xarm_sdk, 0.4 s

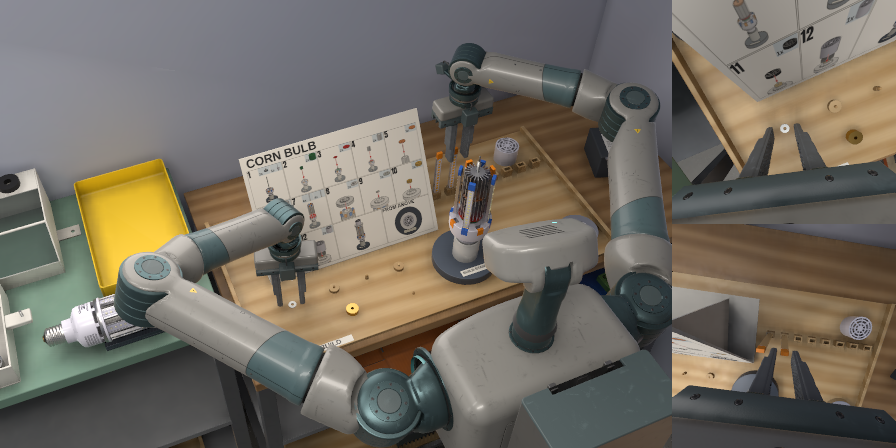R 687 -233 155, 0 0 -100, -2 -100 0, 27. L 533 247 36, 0 0 -100, -27 -96 0, 37. Base. Camera -465 514 1468, 61 -23 -76, -38 -93 -2
right.set_servo_cartesian([687.4, -232.9, 154.8, 179.9, 0.1, -0.9])
right.set_gripper_position(179)
left.set_servo_cartesian([533.5, 247.4, 36.3, 179.8, 0.1, -15.7])
left.set_gripper_position(247)
base.move(0.0, 0.0, 0.0)

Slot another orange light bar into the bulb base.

right.set_servo_cartesian([687.1, -233.2, 151.2, 179.9, 0.0, -1.0])
left.set_servo_cartesian([533.5, 247.5, 36.2, 179.9, 0.1, -15.7])
base.move(0.1, 0.0, 0.0)
